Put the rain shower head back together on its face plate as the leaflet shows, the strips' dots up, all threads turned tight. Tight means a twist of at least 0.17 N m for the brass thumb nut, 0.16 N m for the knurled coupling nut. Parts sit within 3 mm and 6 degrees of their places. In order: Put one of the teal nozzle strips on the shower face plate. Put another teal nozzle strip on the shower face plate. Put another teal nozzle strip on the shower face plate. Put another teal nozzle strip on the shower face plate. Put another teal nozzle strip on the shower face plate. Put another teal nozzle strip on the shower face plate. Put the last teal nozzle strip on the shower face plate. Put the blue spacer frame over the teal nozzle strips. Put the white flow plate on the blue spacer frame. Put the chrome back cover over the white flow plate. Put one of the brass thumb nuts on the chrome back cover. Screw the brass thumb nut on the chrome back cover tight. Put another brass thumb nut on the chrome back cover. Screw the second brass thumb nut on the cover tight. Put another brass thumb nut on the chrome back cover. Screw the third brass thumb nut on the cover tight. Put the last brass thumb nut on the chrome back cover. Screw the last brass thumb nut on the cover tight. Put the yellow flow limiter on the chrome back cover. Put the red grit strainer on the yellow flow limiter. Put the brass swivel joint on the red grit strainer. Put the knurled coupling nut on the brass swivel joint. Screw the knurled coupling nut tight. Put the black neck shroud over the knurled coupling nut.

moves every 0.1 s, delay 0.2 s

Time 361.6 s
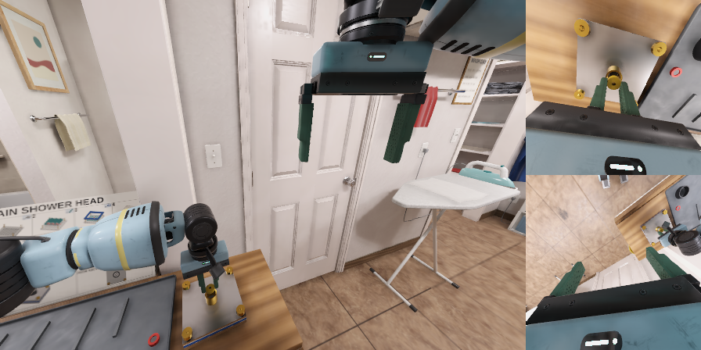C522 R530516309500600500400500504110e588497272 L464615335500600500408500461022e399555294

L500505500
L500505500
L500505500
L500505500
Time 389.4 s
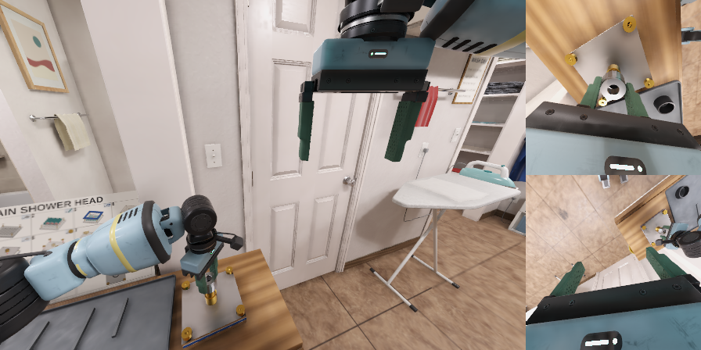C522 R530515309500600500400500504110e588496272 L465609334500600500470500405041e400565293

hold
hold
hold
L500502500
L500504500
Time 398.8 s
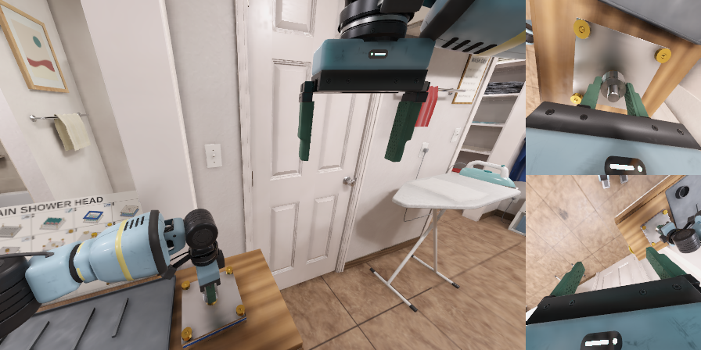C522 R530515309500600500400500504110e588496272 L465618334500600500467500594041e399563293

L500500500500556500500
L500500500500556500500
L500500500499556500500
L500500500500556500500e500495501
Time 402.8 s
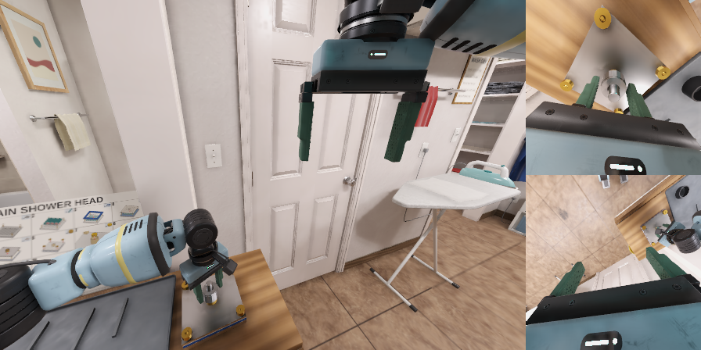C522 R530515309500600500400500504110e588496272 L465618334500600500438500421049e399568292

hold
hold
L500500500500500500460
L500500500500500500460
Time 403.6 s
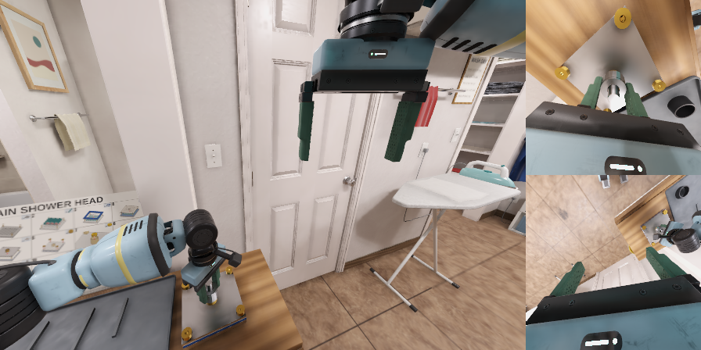C522 R530515309500600500400500504110e588496272 L465618334500600500455500411040e399568292

L500500500500544500500
L500500500500554500500e499494501
L500500500500556500500
L500500500500556500500
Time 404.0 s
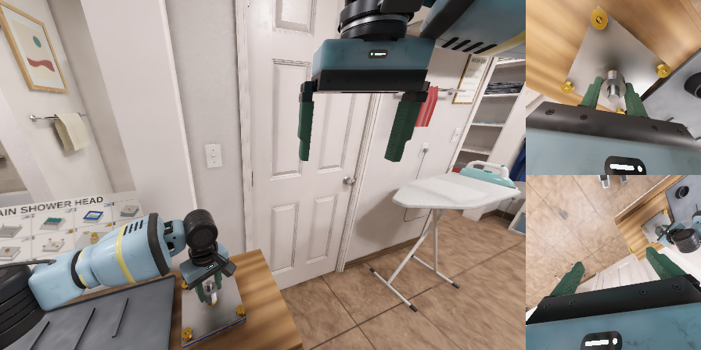C522 R530515309500600500400500504110e588496272 L465618334500600500421500439040e399568292

L500500500500556500500
L500500500500556500500e500494501
L500500500500556500500
L500500500500555500500
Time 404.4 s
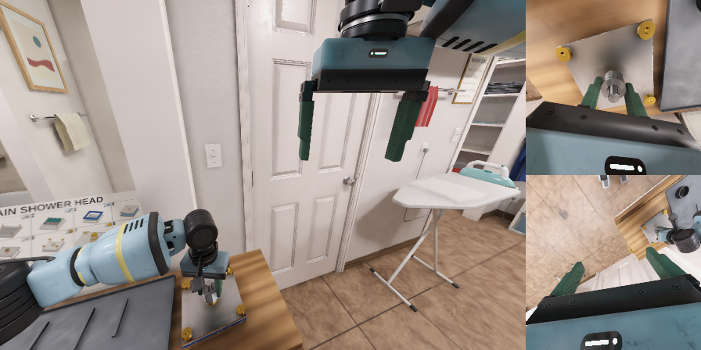C522 R530515309500600500400500504110e588496272 L465618334500600500402500519040e399566292

L500500500500555500500
L500500500500556500500e500494501
L500500500500556500500
L500500500500556500500
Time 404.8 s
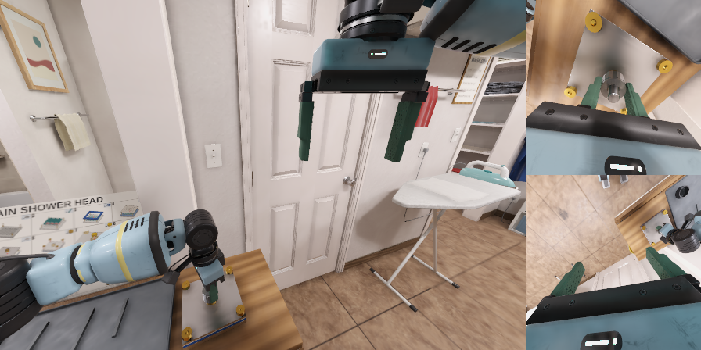C522 R530515309500600500400500504110e588496272 L465618334500600500448500585040e399565292

L500500500500556500500
L500500500500556500500
L500500500500556500500e500494501
L500500500500556500500
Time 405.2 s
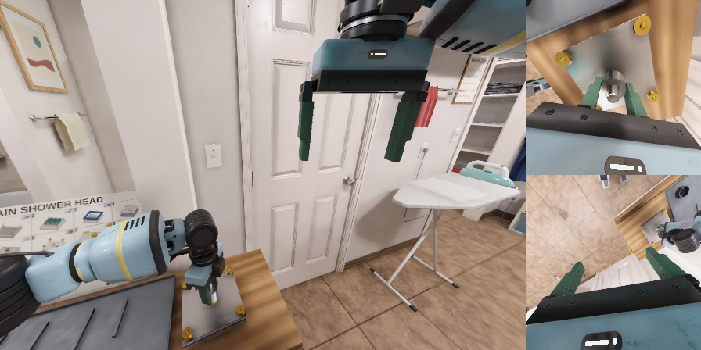C522 R530515309500600500400500504110e588496272 L465618334500600500529500596040e399563293

L500500500500556500500
L500500500500556500500
L500500500500556500500
L500500500500556500500e500495501
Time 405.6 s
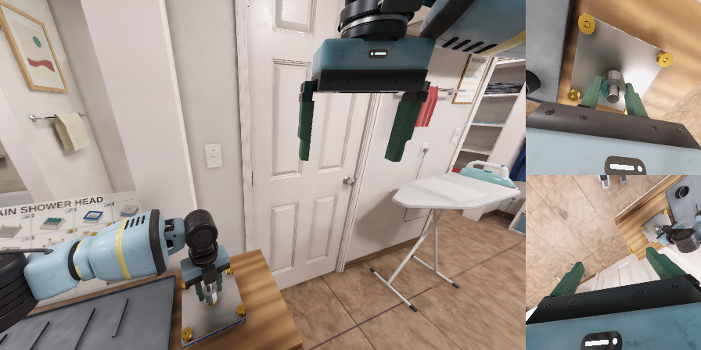C522 R530515309500600500400500504110e588496272 L465618334500600500591500542040e399561293

L500500500500556500500
L500500500500556500500
L500500500500552500510
L500499500500532500500
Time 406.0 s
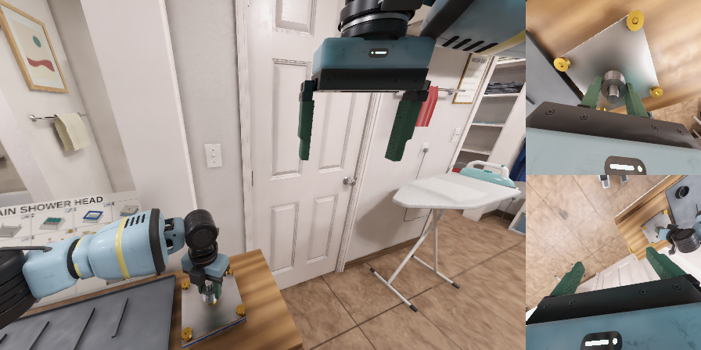C522 R530515309500600500400500504110e587496272 L465618333500600500592500460040e399560293

L500500500500511500500
hold
L500500500500496500500
L500500500500477500500e501497500
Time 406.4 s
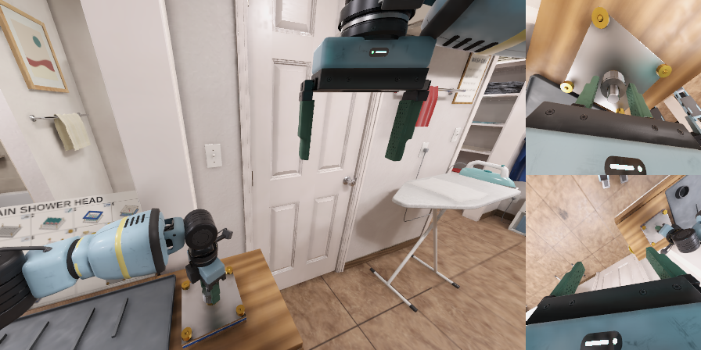C522 R530515309500600500400500504110e587496272 L465618333500600500570500428050e399560293

L500500500500456500500
L500500501500446500500
L500501500500444500500
L500499500500444500500e500500501
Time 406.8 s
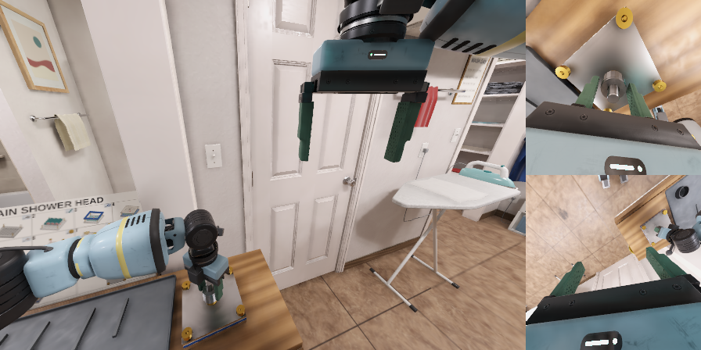C522 R530516309500600500400500504110e588497272 L465619334500600500594500465050e399560293

L500500500500444500500
L500500500500444500500
L500500500500445500500
L500500500500445500500e501501500
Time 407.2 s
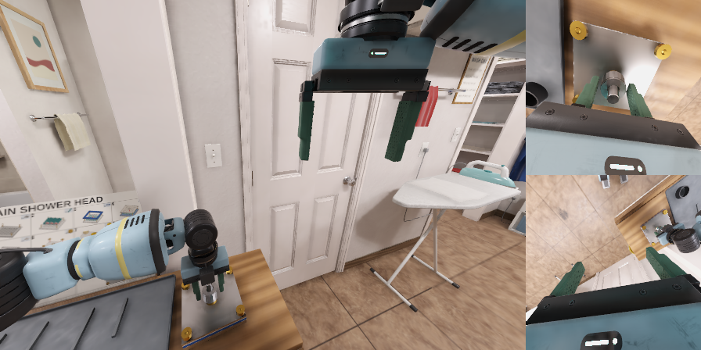C522 R530515309500600500400500504110e588496272 L465618334500600500588500547050e399561293

L500500500500444500500
L500500500500444500500
L500501499499444500500e501503500
L500500500500444500500
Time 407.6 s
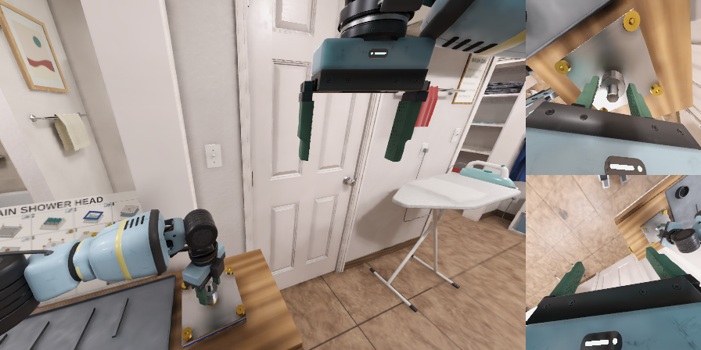C522 R530515309500600500400500504110e588496272 L465618334500600500524500597050e399562293

L500500500500444500500
L500500500500445500500e500502500
L500500500500445500500
L500500500500444500500
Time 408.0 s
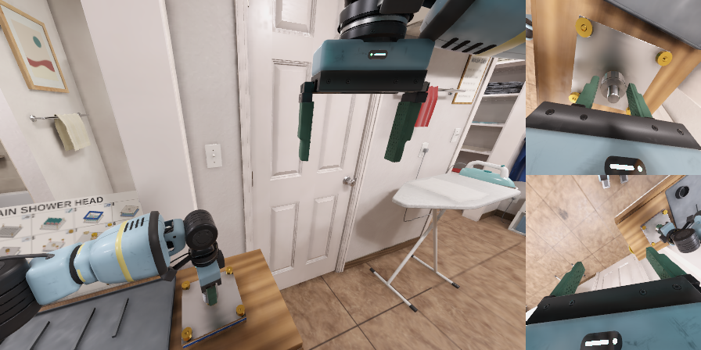C522 R530515309500600500400500504110e588496272 L465619334500600500444500583050e399564292

L500500500500444500500
L500500500500444500500e501502500
L500500500500444500500
L500500500500445500500
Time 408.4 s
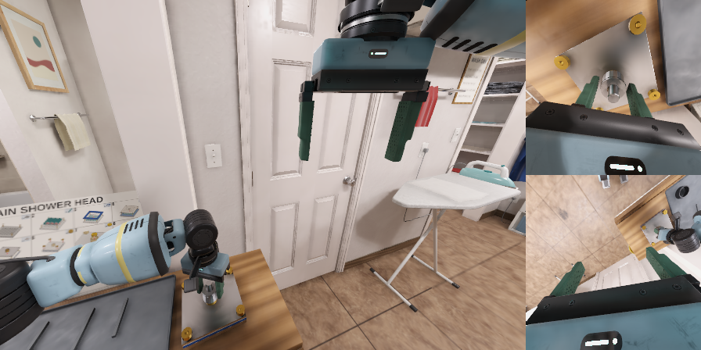C522 R530515309500600500400500504110e588496272 L465618334500600500401500514050e399566292

L500501500500445500500e501504500
L500500500500444500500
L500499500500448500500
L500500500500468500500
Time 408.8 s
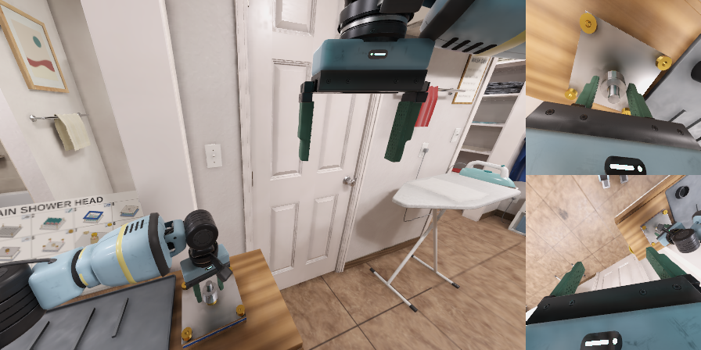C522 R530515309500600500400500504110e588496272 L465618334500600500423500436050e399567292

L500501500500488500500
hold
hold
L500499500500501500460
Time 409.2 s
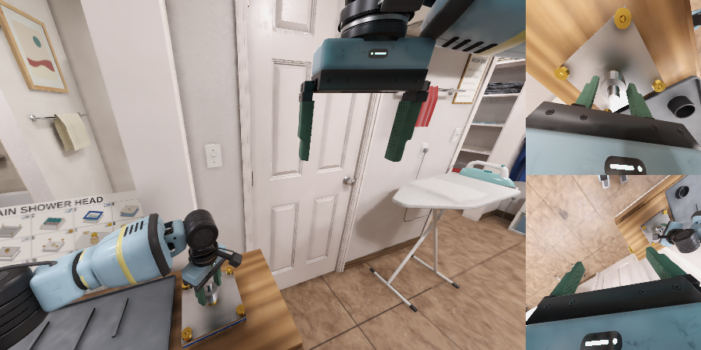C522 R530515309500600500400500504110e588496272 L465618334500600500455500411050e400569292

L499500500500500500460
L500500500500500500460
L500500500500500500490
L500500500500504500490
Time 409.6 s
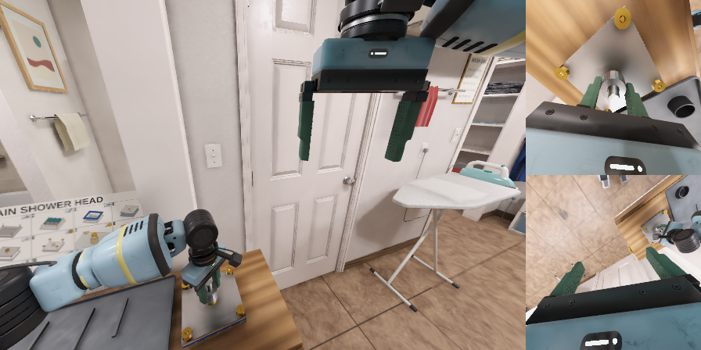C522 R530515309500600500400500504110e588496272 L465618334500600500455500411041e400569292

L500500500500524500490e499495501
L500500500500546500500
L500500500500556500500
L500500500500557500500e499494500
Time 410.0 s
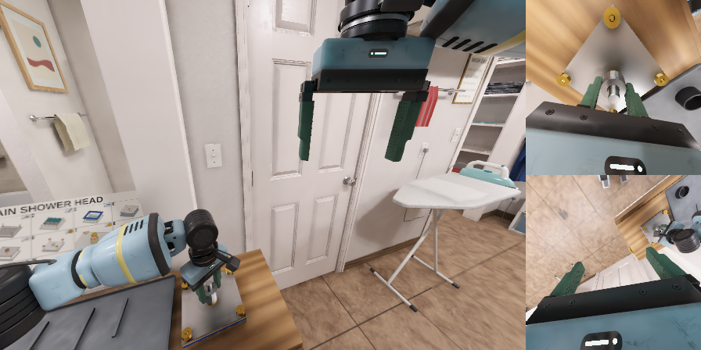C522 R530515309500600500400500504110e588496272 L465618334500600500442500419041e400568292

L500500500500557500500
L500500500500558500500
L500500500500558500500
L500500500500558500500e499494501
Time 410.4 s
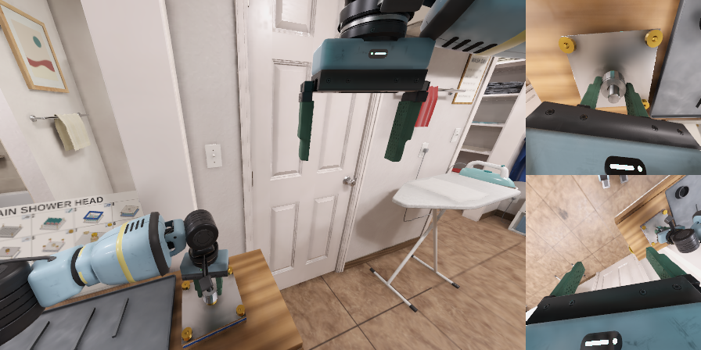C522 R530515309500600500400500504110e588496272 L465619334500600500400500501041e399566292

L500500500500557500500
L500500500500557500500
L500500500499558500500
L500500500499558500500e500495500
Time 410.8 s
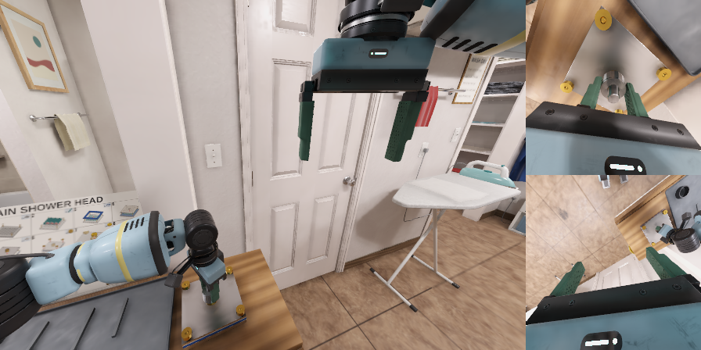C522 R530515309500600500400500504110e588496272 L465618334500600500436500577041e399564292

L500500500500558500500
L500500500500555500500
L500500500499542500500
L500500500500528500500
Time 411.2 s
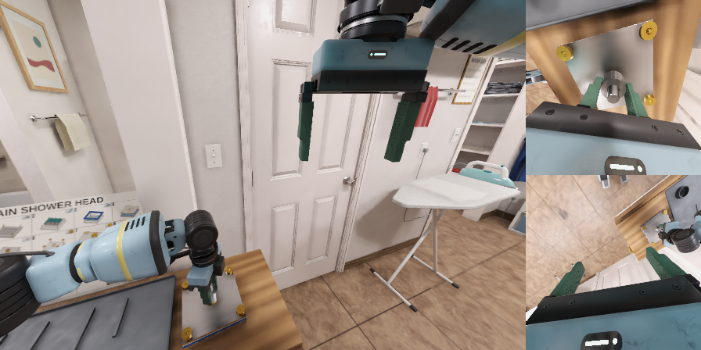C522 R530515309500600500400500504110e588496272 L465619334500600500517500599041e399563293

L500500500500522500500
L500500500499521500500e500496501
L500500500500520500500
L500500500500520500500
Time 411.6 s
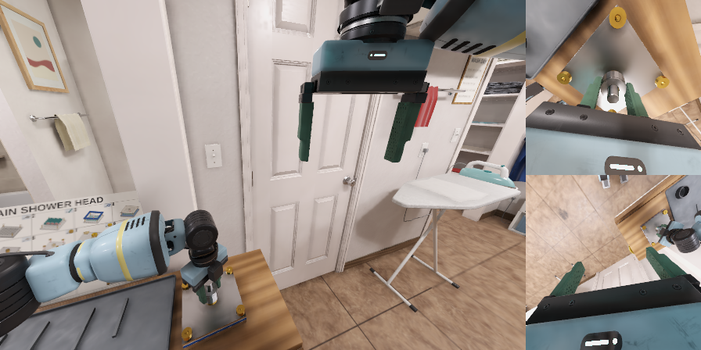C522 R530515309500600500400500504110e588497272 L465619334500600500557500582041e399563293

L500500500500520500500
L500500500500520500500
L500500500500520500500
L500500500500520500500
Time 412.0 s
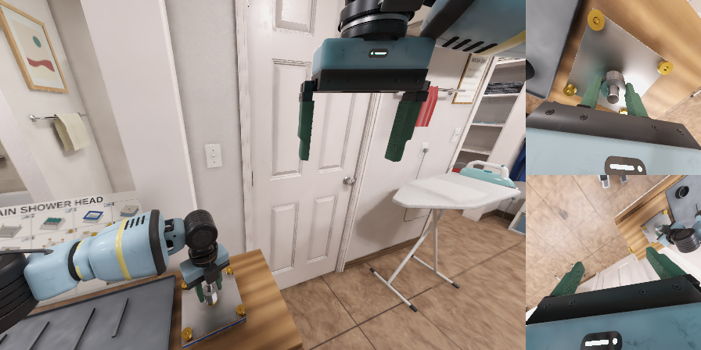C522 R530515309500600500400500504110e588496272 L465619334500600500577500564041e399562293

L500500500500521500500
L500500500500520500500
L500500500500500500500
hold
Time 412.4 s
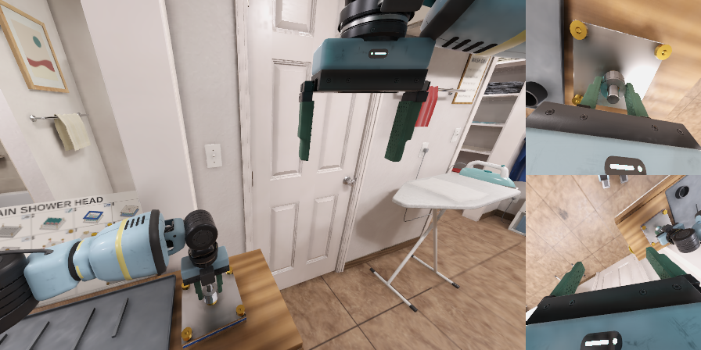C522 R530515309500600500400500504110e588496272 L465619334500600500594500534041e399562293

hold
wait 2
L500500500500500500500
L500500500500504500500
L500500500500508500500
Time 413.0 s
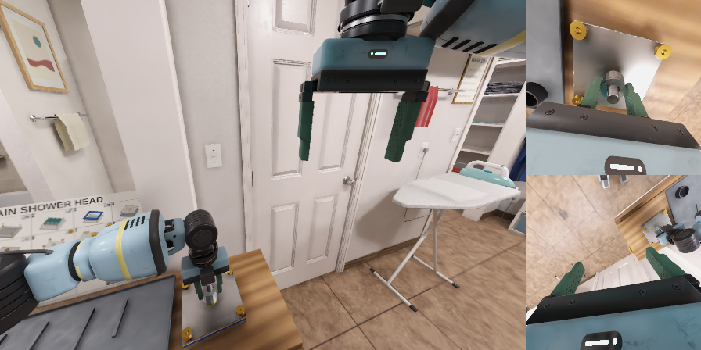C522 R530515309500600500400500504110e588496272 L465619334500600500593500537040e399562293

L500500500500507500500
hold
hold
L500500500500504500500
